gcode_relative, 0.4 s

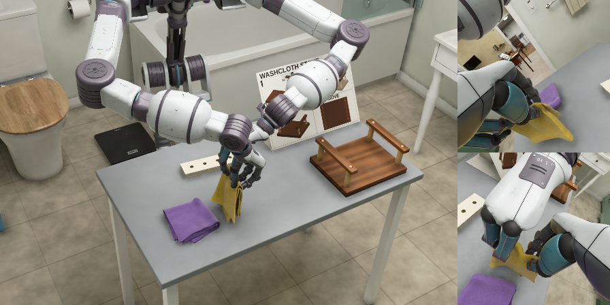R 705 1 958, -3 -32 -95, -15 94 -31, 3, tips 21 44 154, 35 67 155, 9 69 154. L 630 -5 958, 12 -30 -95, -16 93 -31, 4, tips 19 -45 153, 33 -70 155, 9 -69 156. Base. Camera 1981 -495 2221, -72 26 -64, 32 95 2

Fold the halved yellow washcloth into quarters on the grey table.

T1 G91 G1 X0.0 Y-1.5 Z1.1 A-0.4 B-0.1 C-0.1 S0.0
T2 G91 G1 X0.2 Y-2.0 Z0.6 A-0.1 B-0.3 C-0.3 S0.0
